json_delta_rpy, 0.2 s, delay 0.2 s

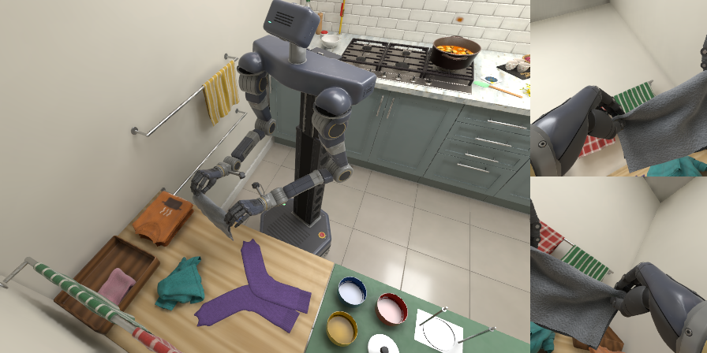R 526 -88 1018, 91 23 -36, 36 3 93, 3, tips 16 37 124, 21 55 126, 4 55 125, -12 54 121, -27 49 109. L 514 110 1019, 93 -12 -35, -36 -4 -93, 3, tips 14 -40 123, 21 -57 125, 4 -59 125, -13 -59 121, -27 -53 109. Base. Camera 750 652 1899, -42 -52 -75, -74 67 -6

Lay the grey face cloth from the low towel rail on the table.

{"right": {"position": {"x": 17.4, "y": 0.9, "z": -12.1}, "rotation": {"roll": -0.8, "pitch": 3.3, "yaw": 2.1}, "grip": 0.00}, "left": {"position": {"x": 8.4, "y": -0.7, "z": -12.5}, "rotation": {"roll": -0.7, "pitch": 3.4, "yaw": 2.2}, "grip": 0.00}}
